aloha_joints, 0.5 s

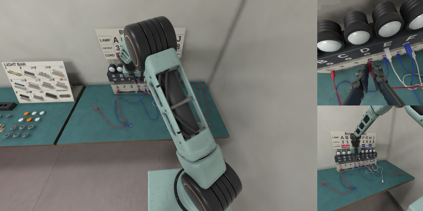R joints -30 42 -7 83 -18 30 41, 684 242 176, 49 -2 -87, -2 -100 1, 11. Torso joints 356. Camera -3 130 708, 64 -4 -77, -6 -100 0
[-0.526, 0.741, -0.121, 1.450, -0.315, 0.515, 0.712, 0.08, 0.356]

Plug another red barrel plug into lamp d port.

[-0.516, 0.752, -0.113, 1.434, -0.313, 0.517, 0.698, 0.04, 0.356]
